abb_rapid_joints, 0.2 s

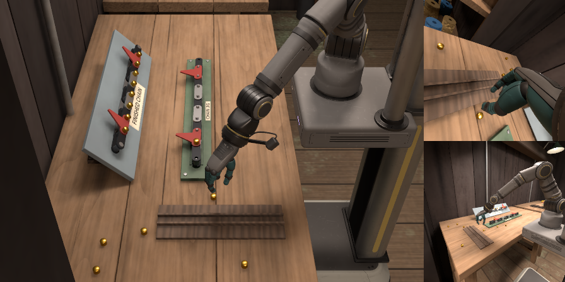R joints -73 33 -27 101 19 14 -1, 402 396 83, 0 -1 -100, 79 61 -1, 15, tips 12 20 105, 13 59 105, 5 36 62. Torso joints 580. Base. Camera 425 1235 984, 0 -74 -67, -100 0 0
MoveAbsJ [-72.5,33.1,-27.2,100.7,19.2,14.2,-0.8], vmax, fine, tool0;
g_MoveTo 15.0;
Set_thumb [12.2,19.7,104.8];
Set_index [12.7,58.6,105.3];
Set_middle [4.9,36.1,62.1];
Set_torso [580.3];
Set_base [0.0,0.0,0.0];

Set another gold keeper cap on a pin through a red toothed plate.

MoveAbsJ [-86.0,44.9,-38.0,87.1,21.5,21.9,12.6], vmax, fine, tool0;
g_MoveTo 14.9;
Set_thumb [12.4,20.5,104.8];
Set_index [12.5,58.5,105.5];
Set_middle [4.8,36.2,62.1];
Set_base [-0.1,0.0,0.0];
